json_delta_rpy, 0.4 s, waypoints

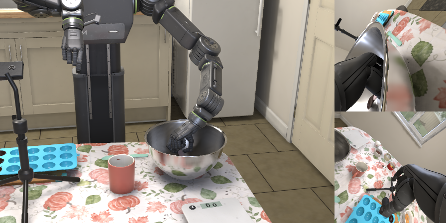R 525 -88 334, 0 -4 -100, 100 0 0, 30, tips 13 10 92, 13 68 92, 5 37 63, -8 34 56, -18 32 50. L 566 226 35, 14 -1 -99, -1 100 -1, 10, tips 15 -22 91, 15 -52 92, 6 -38 54, -8 -35 49, -18 -34 44. Camera 1895 -89 772, -90 18 -39, 19 98 1

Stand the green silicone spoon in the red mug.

{"right": {"position": {"x": -21.4, "y": 72.0, "z": -91.3}, "rotation": {"roll": -1.8, "pitch": -0.3, "yaw": -0.1}, "grip": 0.22, "thumb": {"thumb_x": 0.5, "thumb_y": 5.1, "thumb_z": -1.2}, "index": {"index_x": 0.5, "index_y": -7.1, "index_z": -1.0}, "middle": {"middle_x": 0.0, "middle_y": 0.0, "middle_z": -1.0}, "ring": {"ring_x": 0.0, "ring_y": 0.0, "ring_z": -1.0}, "little": {"little_x": 1.0, "little_y": 0.0, "little_z": 0.0}}, "left": {"position": {"x": 0.1, "y": 0.7, "z": 63.4}, "grip": 0.20, "thumb": {"thumb_x": -1.0, "thumb_y": 2.0, "thumb_z": 0.0}, "index": {"index_x": -0.8, "index_y": -7.0, "index_z": 0.0}, "middle": {"middle_x": 0.0, "middle_y": 0.8, "middle_z": 7.7}, "ring": {"ring_x": 0.0, "ring_y": 0.3, "ring_z": 4.4}, "little": {"little_x": 0.0, "little_y": 1.0, "little_z": 5.0}}}
